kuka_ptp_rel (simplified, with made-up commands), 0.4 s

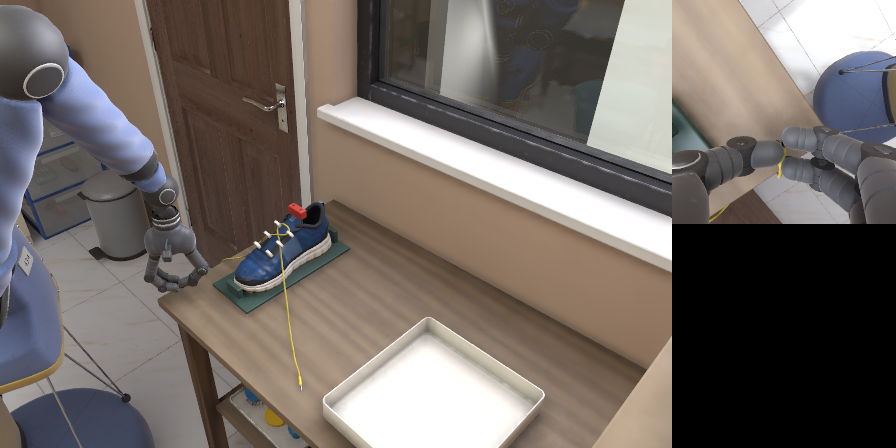R joints 157 20 -147 144 -33 26 32, 455 -159 34, -4 -4 -100, -95 33 2, 0, tips 0 -12 158, 15 8 160, -15 8 160. Torso joints 398. Base. Camera 374 -1256 961, 33 74 -59, 91 -42 -2

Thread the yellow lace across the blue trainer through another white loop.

PTP_REL {A1 -2.64, A2 8.14, A3 -0.28, A4 0.01, A5 -7.43, A6 -2.52, A7 -19.92}
GRIP(0.4)
